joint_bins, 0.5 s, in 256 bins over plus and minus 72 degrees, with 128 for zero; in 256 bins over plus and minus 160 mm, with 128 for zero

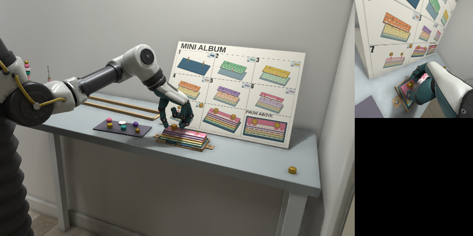R joints 16 3 87 -22 -76 43, 510 -322 46, -1 0 -100, 73 -69 0, 32, tips 15 23 124, 24 70 125, 6 70 125, -10 39 65, -22 39 59. Torso joints 416. Base. Camera -158 -829 390, 75 56 -36, 61 -79 4

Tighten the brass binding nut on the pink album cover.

128 157 133 218 132 27 84 128 128 128 128 128 128 128 128 128 128 128 128 128 128 128 128 128 128 128
